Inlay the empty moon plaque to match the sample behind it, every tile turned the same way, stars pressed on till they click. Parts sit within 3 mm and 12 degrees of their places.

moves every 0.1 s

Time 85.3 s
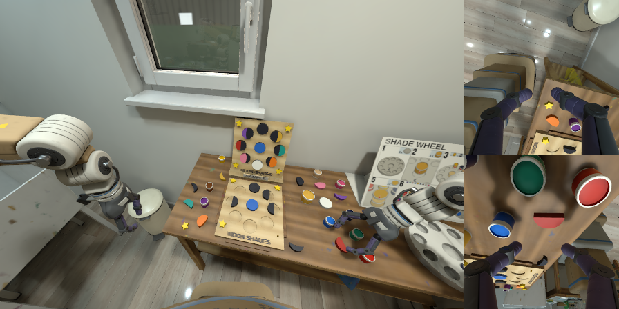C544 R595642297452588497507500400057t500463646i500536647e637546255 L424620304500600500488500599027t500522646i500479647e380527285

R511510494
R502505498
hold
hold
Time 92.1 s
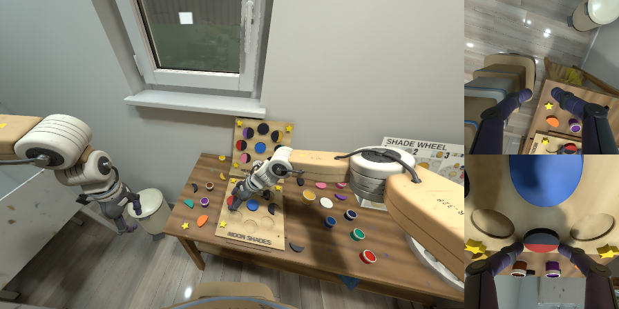C544 R499649337451587511479501402049t500466646i500531646e574562300 L425619303500600500488500599027t500522646i500479647e381527285

Ri500503500
hold
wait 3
R503499498
hold
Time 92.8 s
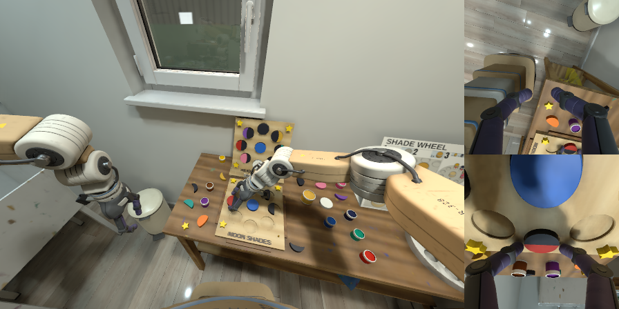C544 R500649337451587511479501402051t500466646i500533646e574562300 L425619303500600500488500599027t500522646i500479647e381527285

R502500498
hold
hold
R501495498
R503489497t500506500i500496501
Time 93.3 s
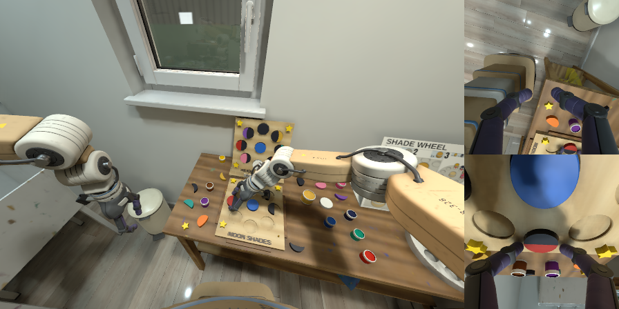C544 R500648336452587511479501402051t500466646i500534646e574562300 L425619303500600500488500599027t500522646i500479647e381527285

R511483491499500498500t500512500i500489501
R523481481498501494500t500512500i500489500e519481502
R535485472498501491500t500503499i500496499e524479501
R543491465497501489500t500506498i500491497
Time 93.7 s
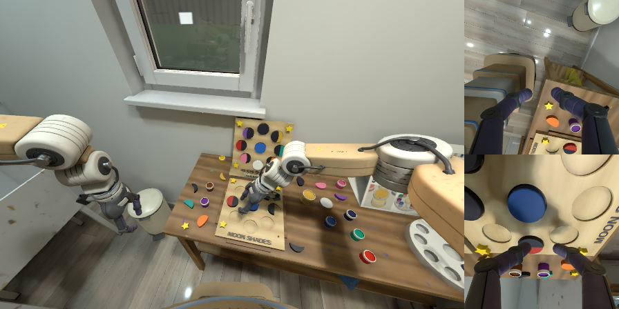C544 R511642327460591510478501403031t500476646i500524646e583555300 L425620303500600500488500599027t500522646i500479647e381527285

R547496462497501488500t500502500i500498500
R549498461497501487500t500505499i500493499
R548499461496501487500t500506499i500491498
R548499461496502487500t500500501i500500501
